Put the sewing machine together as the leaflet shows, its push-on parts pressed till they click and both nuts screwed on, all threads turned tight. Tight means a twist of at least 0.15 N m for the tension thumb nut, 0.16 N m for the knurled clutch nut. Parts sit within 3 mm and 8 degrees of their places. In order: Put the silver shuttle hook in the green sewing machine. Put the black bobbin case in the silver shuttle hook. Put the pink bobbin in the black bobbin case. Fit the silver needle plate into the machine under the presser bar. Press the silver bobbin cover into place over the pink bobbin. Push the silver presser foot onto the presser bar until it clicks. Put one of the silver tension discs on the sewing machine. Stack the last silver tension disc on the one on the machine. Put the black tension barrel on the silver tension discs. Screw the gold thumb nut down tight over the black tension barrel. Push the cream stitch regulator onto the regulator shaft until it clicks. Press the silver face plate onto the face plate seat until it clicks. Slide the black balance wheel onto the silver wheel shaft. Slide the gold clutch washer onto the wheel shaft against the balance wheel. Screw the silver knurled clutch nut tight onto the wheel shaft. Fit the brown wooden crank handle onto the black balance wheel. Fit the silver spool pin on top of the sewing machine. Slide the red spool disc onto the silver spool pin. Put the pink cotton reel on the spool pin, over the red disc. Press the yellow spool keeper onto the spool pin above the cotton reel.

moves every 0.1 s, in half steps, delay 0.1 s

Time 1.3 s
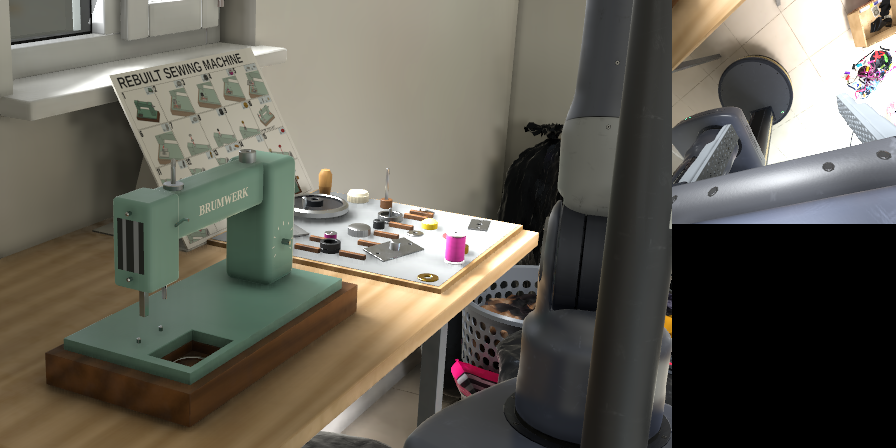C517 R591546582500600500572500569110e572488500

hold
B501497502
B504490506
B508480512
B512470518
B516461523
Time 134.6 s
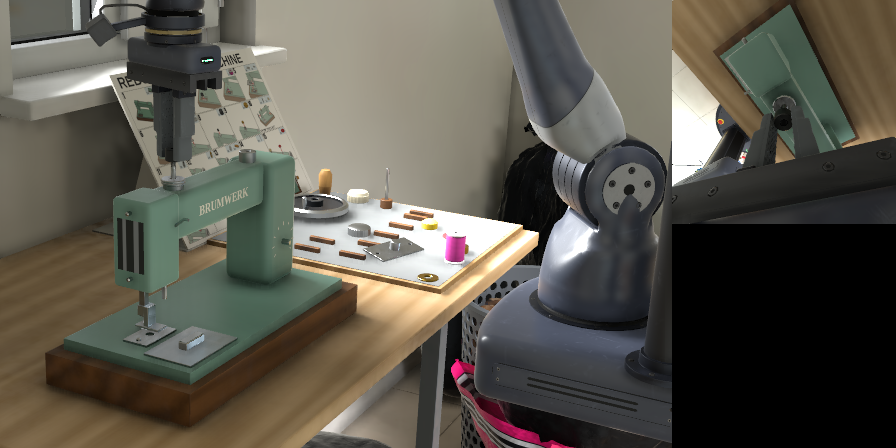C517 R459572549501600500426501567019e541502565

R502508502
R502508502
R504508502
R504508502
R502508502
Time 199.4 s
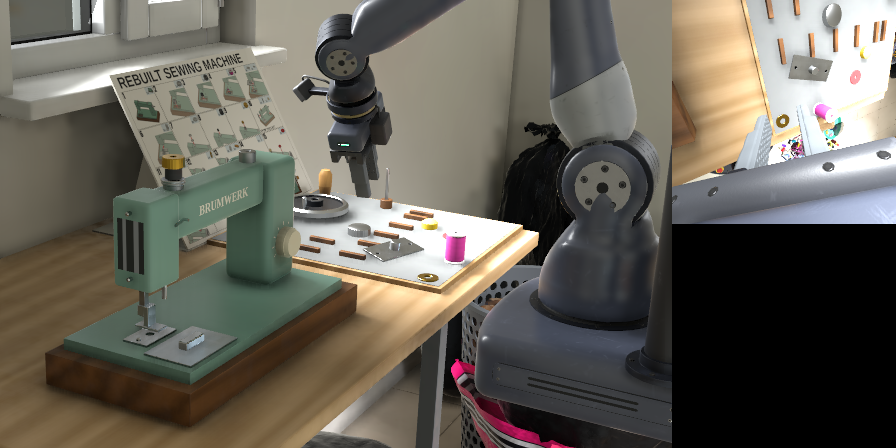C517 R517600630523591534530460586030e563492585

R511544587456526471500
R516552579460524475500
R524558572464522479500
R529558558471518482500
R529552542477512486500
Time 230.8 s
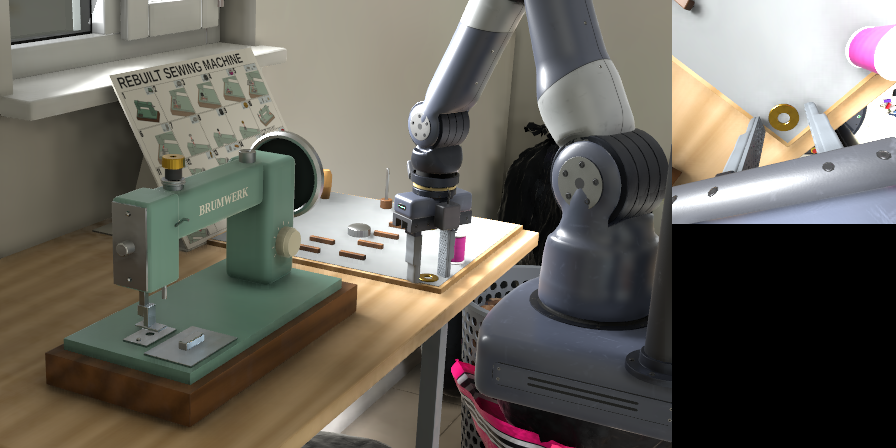C517 R541634629500600500584500554046e562498605

R502500500500500500460
R502500500500500500460
R500500500500500500460
R500500500500500500464
hold
hold
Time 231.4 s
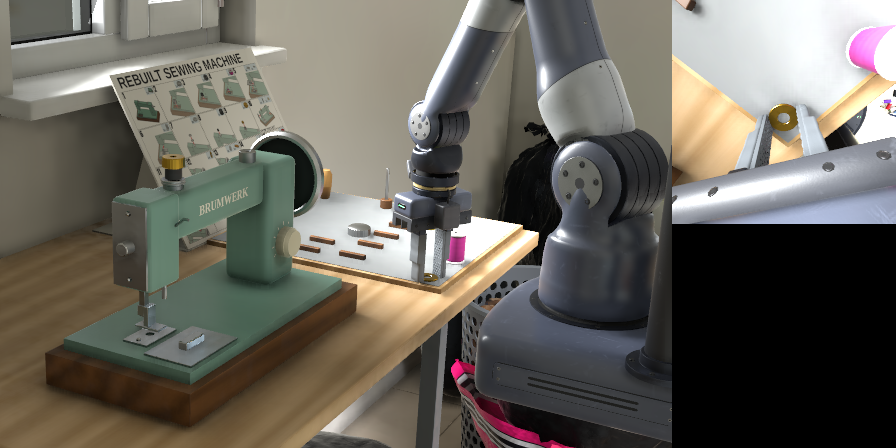C517 R541634629500600500584500554029e562498605

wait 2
R500494500
R500484498498500502500
R492468499493498509500
R480454498485496513500
R466442497474492522500
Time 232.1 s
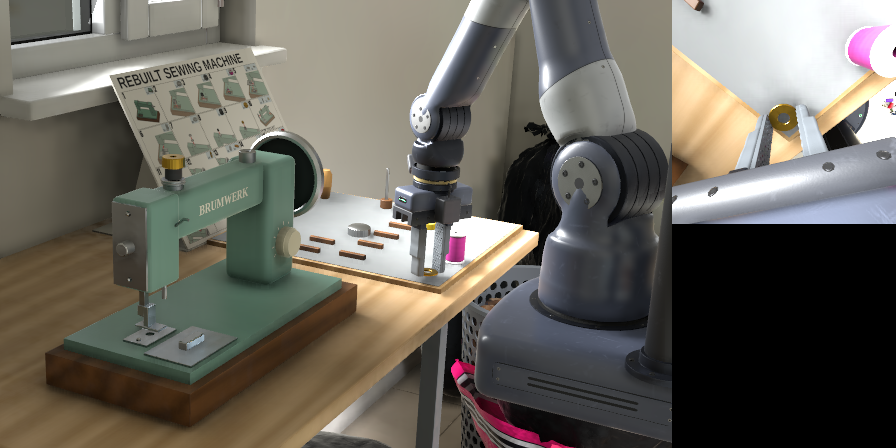C517 R540631628498600497584504555029e565496603

R452436496465490533500
R444436496459488539500
R442438497457488540500
R439442495457486540500
R439448495457486540500
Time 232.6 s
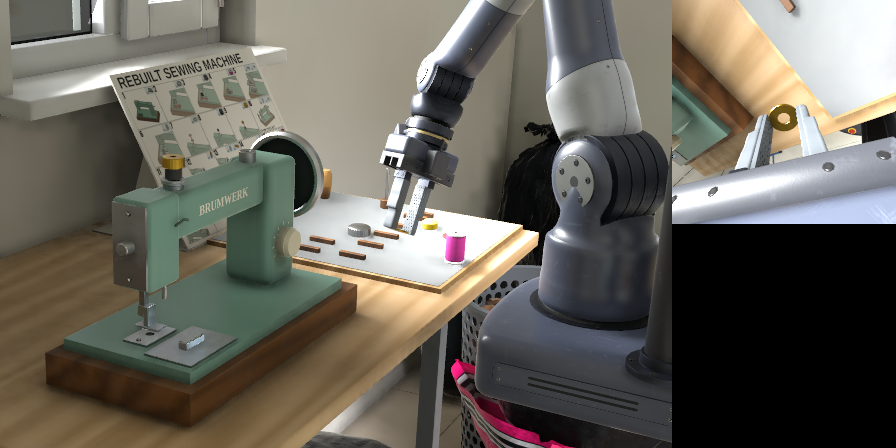C517 R527614627471589465571544554029e571495604

R439452493455486540500
R439454491455486540500
R439458487457484540500
R438460483457484542500
R436462477457484542500
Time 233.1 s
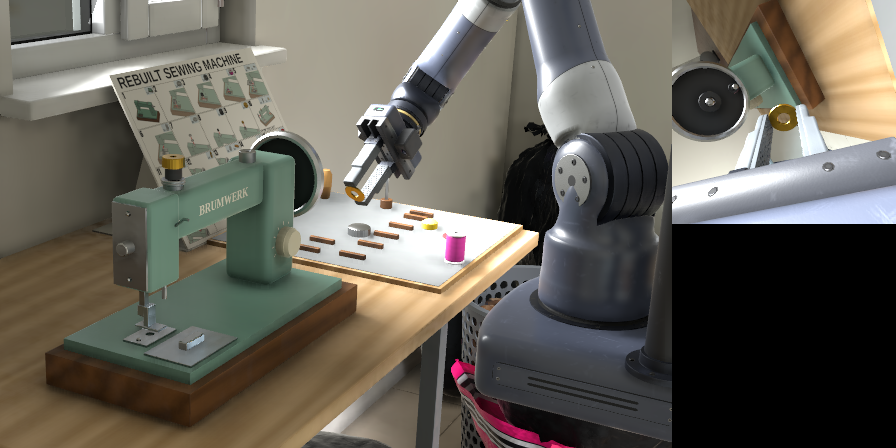C517 R511600625453553430541584536029e565504619

R437464471459484539500
R443470464463486535500
R451476462466488531500
R465484469478492520500
R480490479487496511500
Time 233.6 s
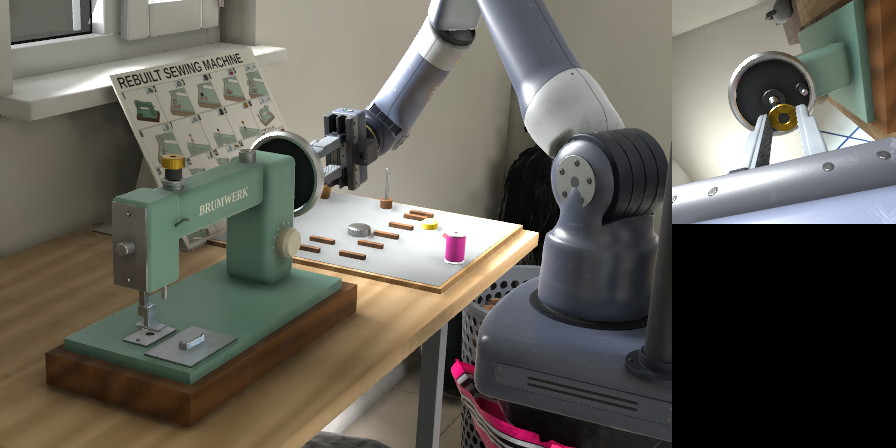C517 R495591617454508412505600506029e551518629

R493494489
R500498496498500502500
hold
hold
hold
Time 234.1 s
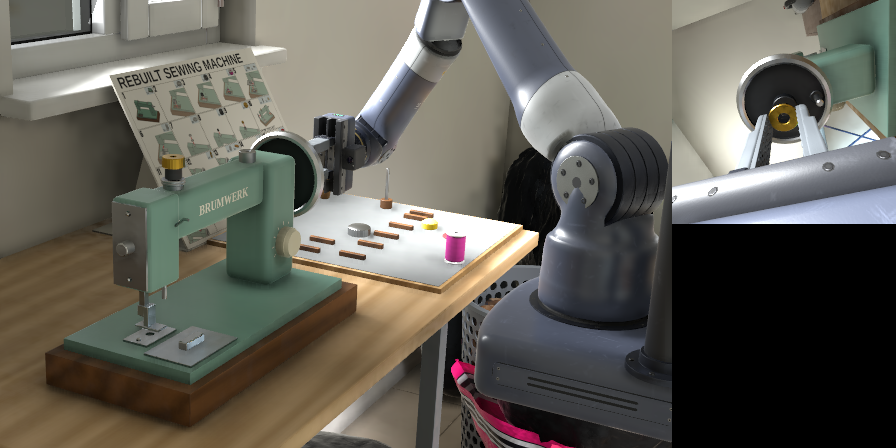C517 R492590614455500411499600500029e547521629

R502500496
R499500492
R497500490
R497500488
R497500488
R497500488
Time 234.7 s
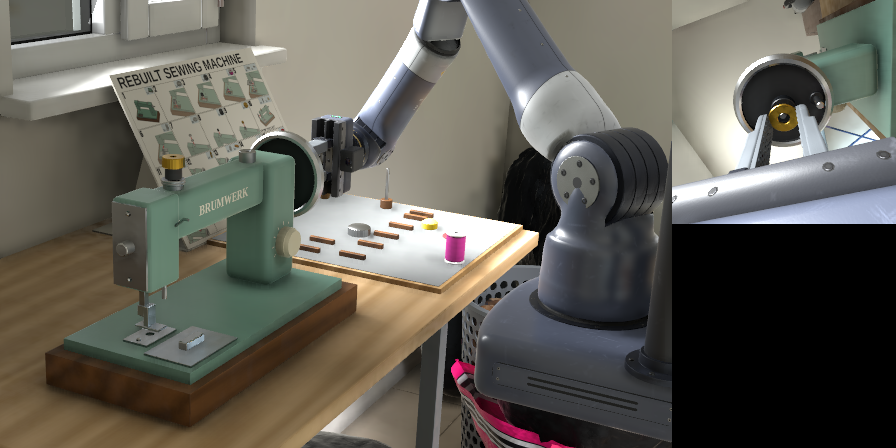C517 R491590612455500411500600500029e547520629

R497500490
R497498490
R497498490
R497498490
R497498492
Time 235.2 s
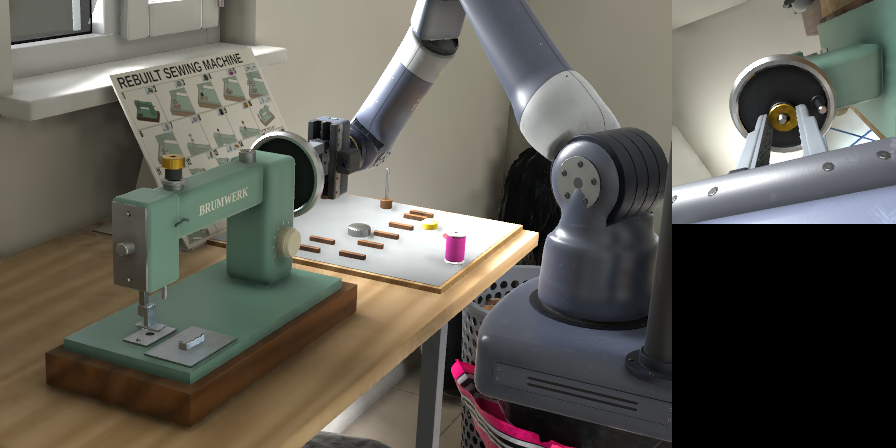C517 R490590609455500411500600500029e546520627

R500500494
R500500496
hold
hold
R502500498500498500512
hold
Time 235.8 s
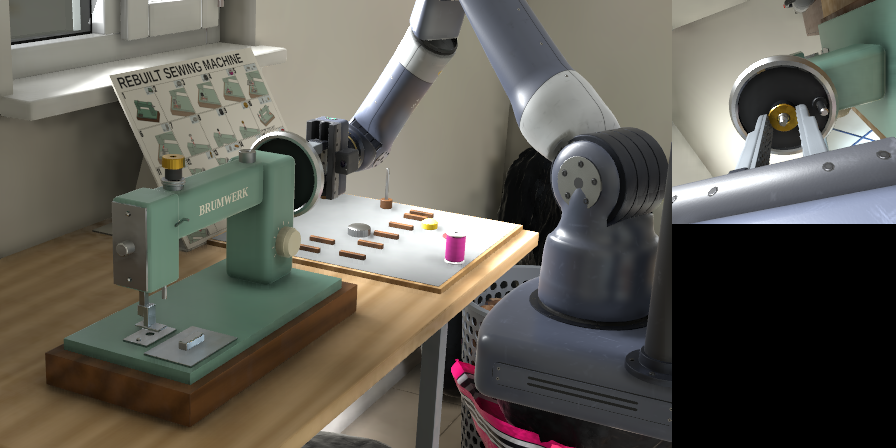C517 R489590609455499411499600500029e545520627

hold
hold
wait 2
R504498506
R509498515
R518500531506498500500
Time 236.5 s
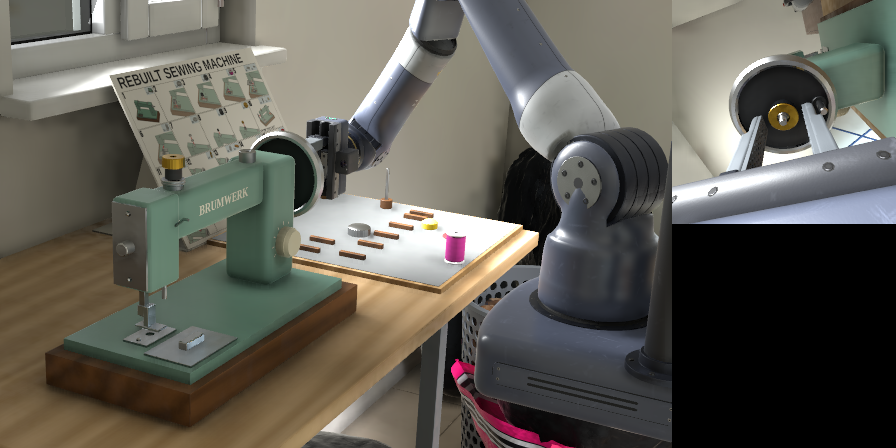C517 R490590610456499410499600500041e545520627

R526502544514494499503
R533508558526488500500
R538514569538482501500
R540518575546476502500
R538520575550474504505
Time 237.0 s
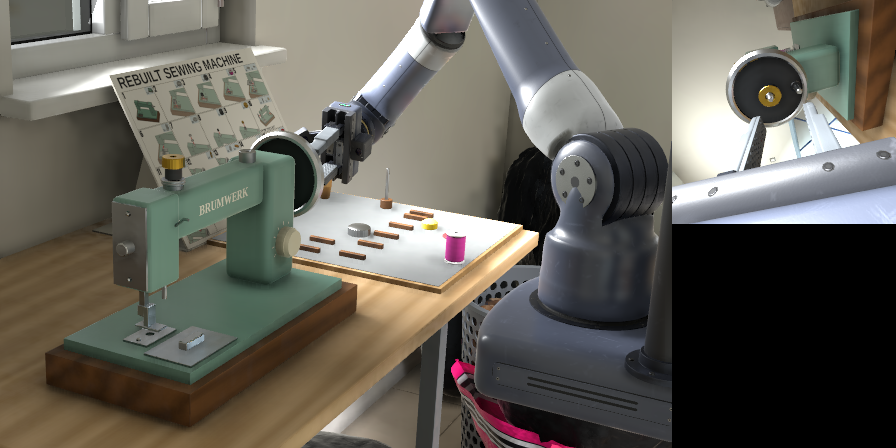C517 R498593625466521408498597523044e550520631

R534522574554472504500
R534524576556472502500
R532526574556472502500
R530530574556472504503
R528534572556472504500
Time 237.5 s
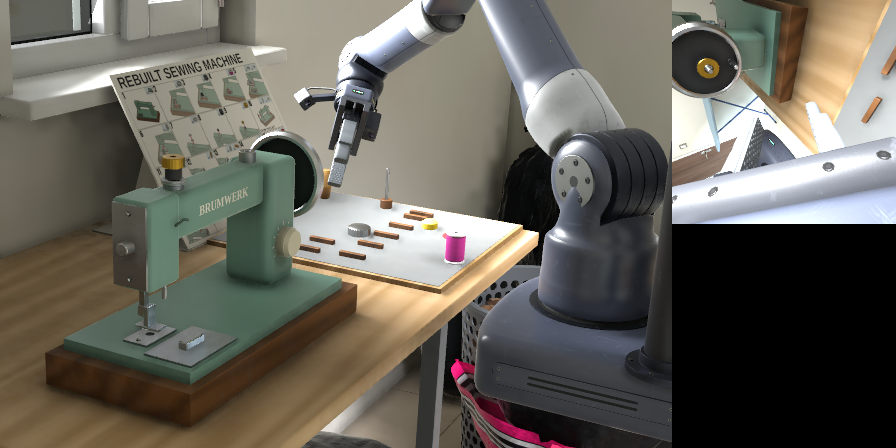C517 R506599643484559421486578561049e554518631

R526536572556472502500
R526538574556470502500
R524544572554472502500
R524550572556472502500
R522554571554472502500
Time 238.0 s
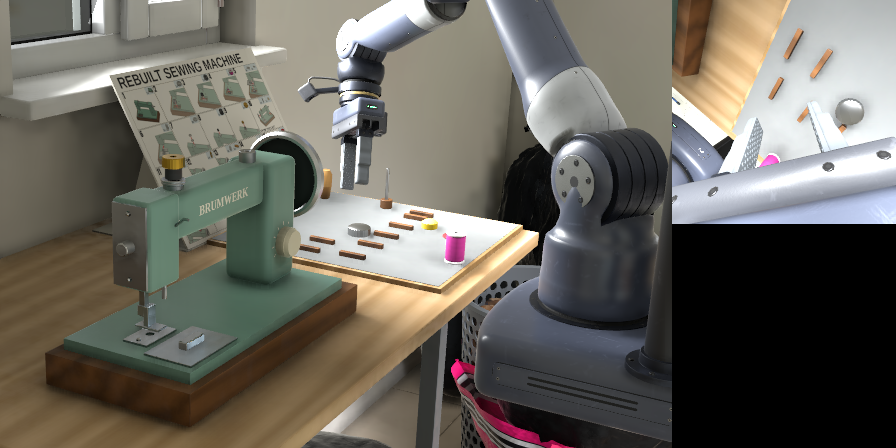C517 R513610666499593462463534586052e554514628

R517556563548476502500
R512554549540480503500
R507542532530486502500
R503526516518492501500
R500512504508496501500
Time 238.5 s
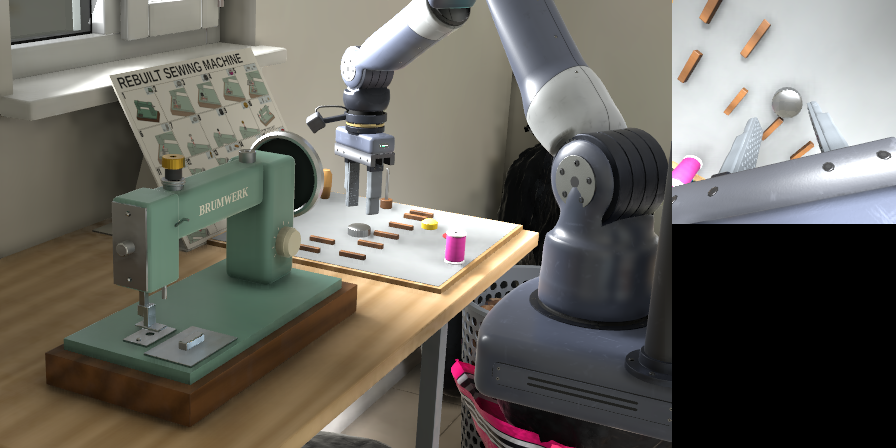C517 R516623679501600496448504585052e554514626

hold
hold
hold
R500510500
R500524498
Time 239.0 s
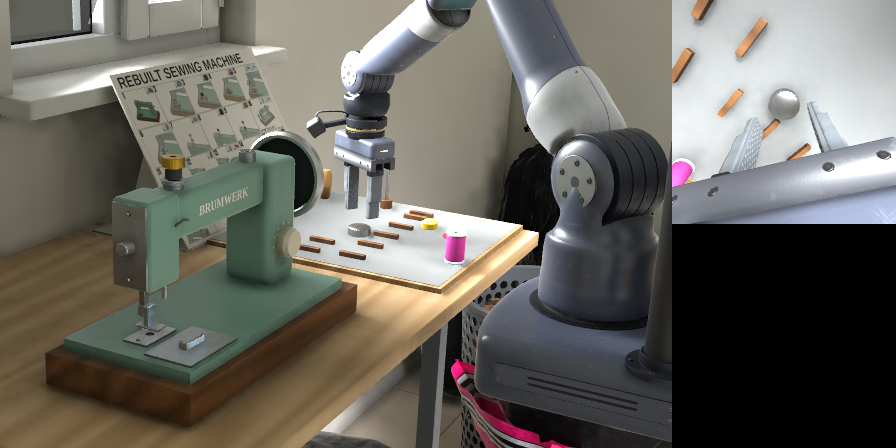C517 R516625680500600500446500584052e554514626

R498534498
R498534498
R500526500
R502516498
hold
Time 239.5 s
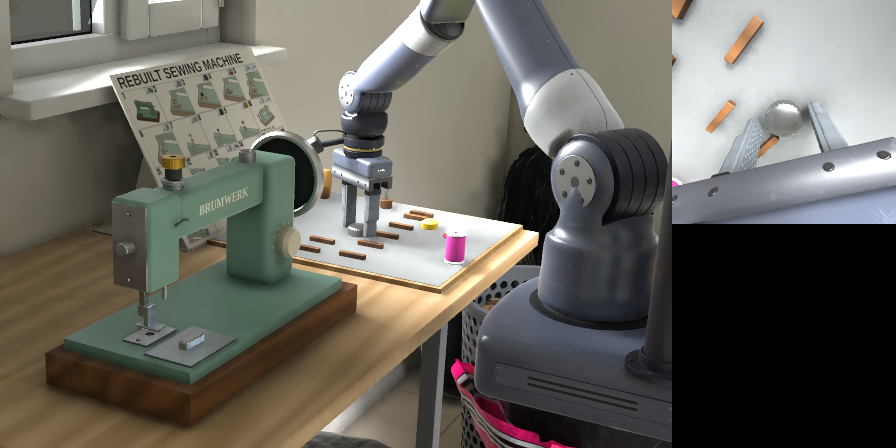C517 R516633680500600500446501584052e552517629

hold
R502498500500500500460
R502498500500500500460
R502500500500500500460
R500500500500500500462
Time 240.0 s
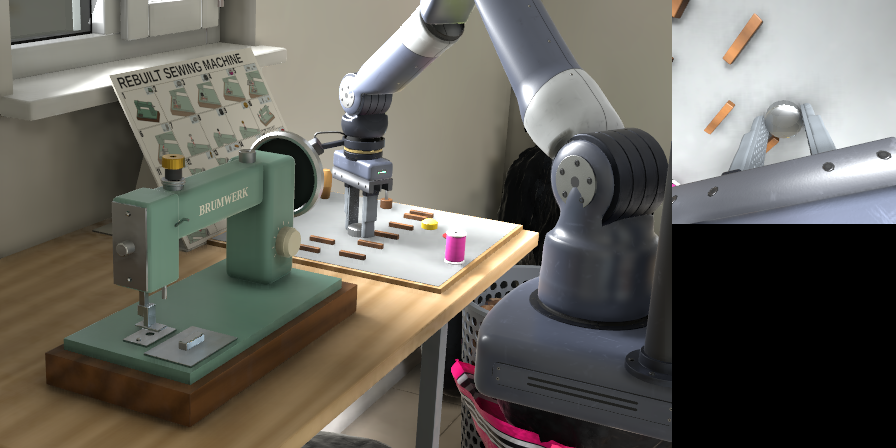C517 R516633680500600500446500584038e551518629

hold
hold
R500492498
R500482496498498502500
R497464486493496509500
R492448475487492517500
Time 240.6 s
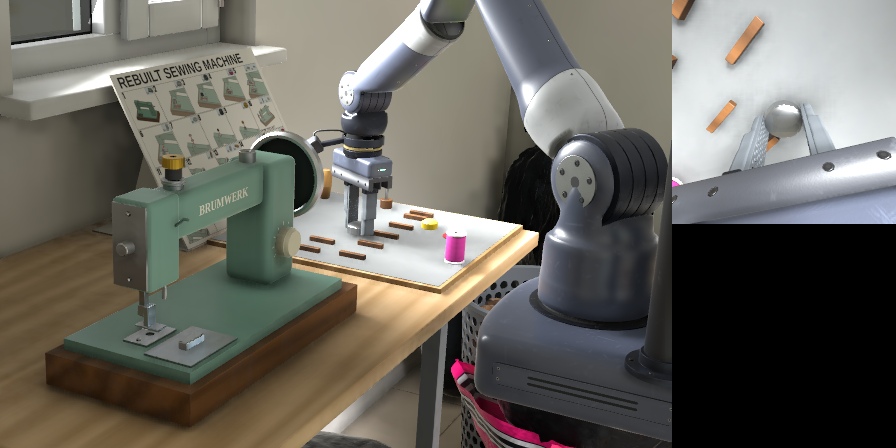C517 R516632680500600499445501584037e552517629

R487434457478486528500
R481430441469482535500
R476432430463480541500
R474436422459478545500
R474444420459476545500
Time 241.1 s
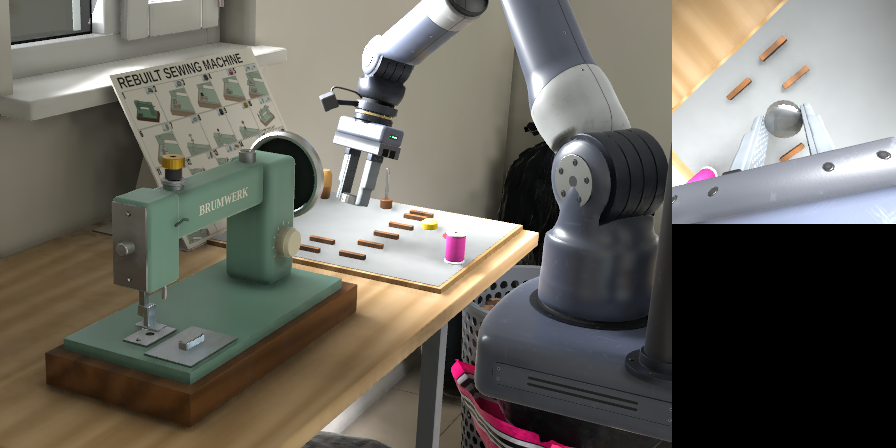C517 R511616667476594475434503575037e560509624

R473448418460476547500
R473454418460476547500
R473456418460478547500
R471458418460478547500
R471460414460476547500
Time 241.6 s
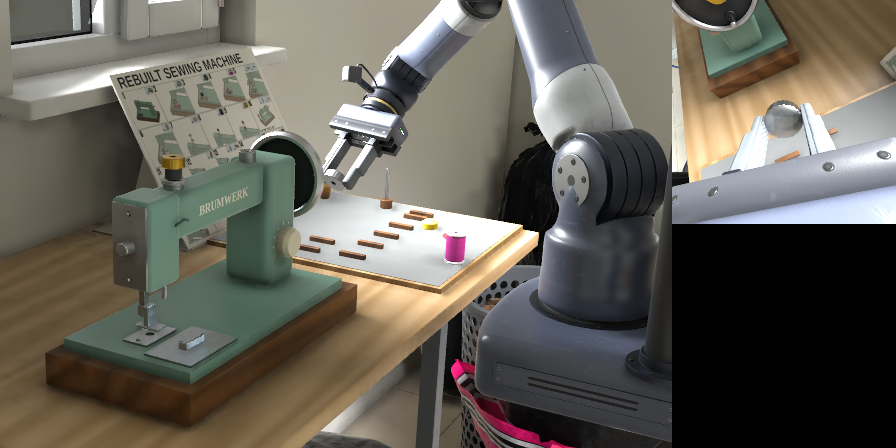C517 R504602645451561438419496559037e562510627

R469462412461478545500
R469464412461478543500
R469470418465480539500
R472476430470484532500
R480484447480490522500
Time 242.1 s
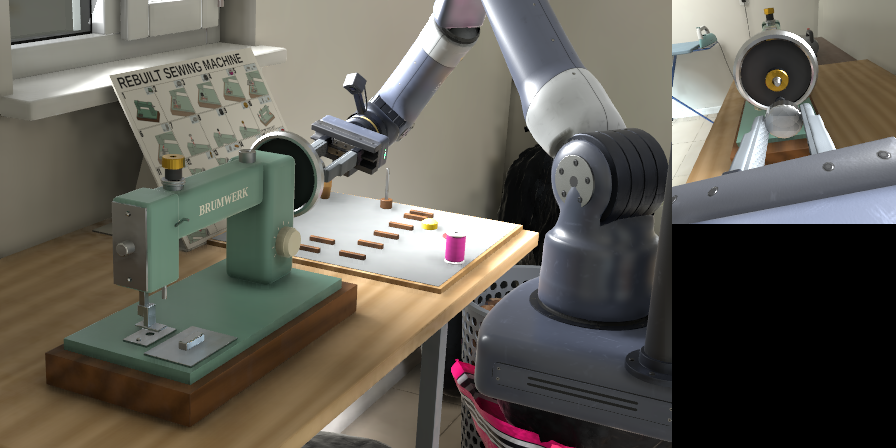C517 R495592623451514414413480545037e553518630

R487492467489494513500
hold
hold
R502498500
hold
